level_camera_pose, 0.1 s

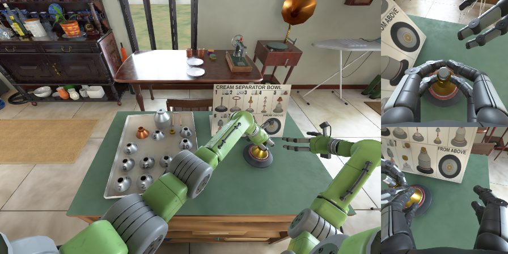R 498 560 460, -19 65 74, 97 0 25, 116, tips 18 -66 147, 18 65 147, -18 66 147, -18 -66 147. L 367 592 474, 70 70 16, 21 0 -98, 0, tips 18 11 143, 18 -5 142, -18 -18 146, -18 16 146. Base. Camera 712, 0 72 70, 100 0 0
R624640365481565574597500525116t500500500i500500500m500500500r500500500 L592648369570570516521500402000t500500500i500500500m500500500r500500500 B500500500

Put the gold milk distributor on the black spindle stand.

R625640365481565573597500525116t500501501 L592649368569570515521500402013t500505501i500493502m500506498r500495498
